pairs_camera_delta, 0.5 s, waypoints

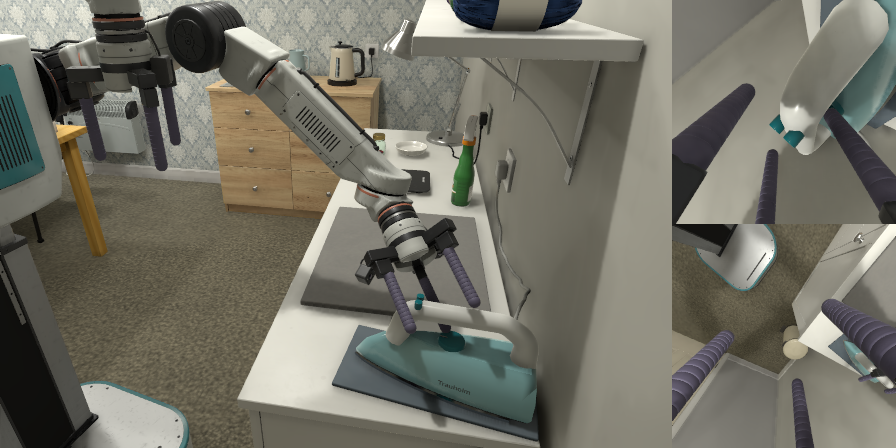R -288 -111 685, 0 88 47, 38 -44 82, 116. L 155 136 658, 31 82 -49, 27 42 87, 93. Camera 575, 0 -88 -47

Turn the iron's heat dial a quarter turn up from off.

R: position x=+4 y=+2 z=-1 rotation rx=+0.1 ry=-0.1 rz=+0.1 | L: position x=+13 y=+15 z=+8 rotation rx=+0.0 ry=-0.5 rz=+0.9 grip=+2
